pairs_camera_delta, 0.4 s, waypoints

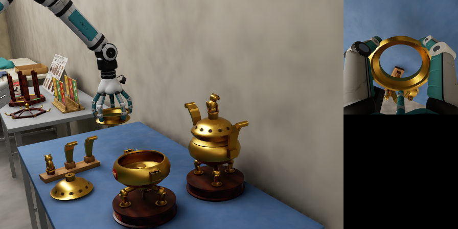R -243 -5 1546, 6 95 29, 14 28 -95, 131, tips 0 -76 148, 69 -23 147, 42 58 147, -43 59 147, -70 -24 147. Base. Camera 587, -6 -96 -28

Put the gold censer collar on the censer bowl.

position x=+45 y=+11 z=-146 rotation rx=-0.5 ry=-1.8 rz=-0.4 grip=-15 thumb thumb_x=+0 thumb_y=+29 thumb_z=+1 index index_x=-43 index_y=+11 index_z=-5 middle middle_x=-25 middle_y=-34 middle_z=-3 ring ring_x=+22 ring_y=-37 ring_z=-3 little little_x=+44 little_y=+15 little_z=-4 | base forward=+0 left=+0 turn_left=+0.0
